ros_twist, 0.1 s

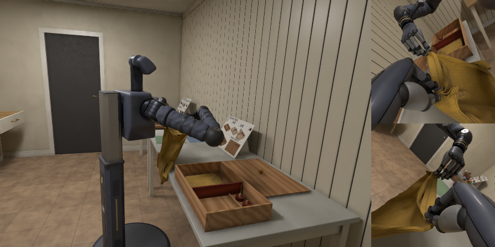R 358 -72 253, 0 31 -95, 0 95 31, 0, tips 12 43 124, 21 46 124, 1 51 127, -12 47 122, -28 49 109. L 357 133 253, 0 -31 -95, 0 95 -31, 0, tips 14 -38 125, 21 -50 126, 3 -47 125, -12 -47 122, -28 -49 109. Base. Camera -450 -1250 605, 55 81 -21, 83 -56 4

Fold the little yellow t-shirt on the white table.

right_twist: {linear: {x: 0.000, y: 0.000, z: 0.000}, angular: {x: 0.00, y: 0.00, z: 0.00}}
right_gripper: {position: 0.000}
right_thumb: {thumb_x: 0.000, thumb_y: 0.000, thumb_z: 0.000}
right_index: {index_x: 0.000, index_y: 0.000, index_z: 0.000}
right_middle: {middle_x: 0.000, middle_y: 0.000, middle_z: 0.000}
right_ring: {ring_x: 0.000, ring_y: 0.000, ring_z: 0.000}
right_little: {little_x: 0.000, little_y: 0.000, little_z: 0.000}
left_twist: {linear: {x: 0.000, y: 0.000, z: 0.000}, angular: {x: 0.00, y: 0.00, z: 0.00}}
left_gripper: {position: 0.000}
left_thumb: {thumb_x: 0.000, thumb_y: 0.000, thumb_z: 0.000}
left_index: {index_x: 0.000, index_y: 0.000, index_z: 0.000}
left_middle: {middle_x: 0.000, middle_y: 0.000, middle_z: 0.000}
left_ring: {ring_x: 0.000, ring_y: 0.000, ring_z: 0.000}
left_little: {little_x: 0.000, little_y: 0.000, little_z: 0.000}
cmd_vel: {linear: {x: 0.000, y: 0.000}, angular: {z: 0.00}}
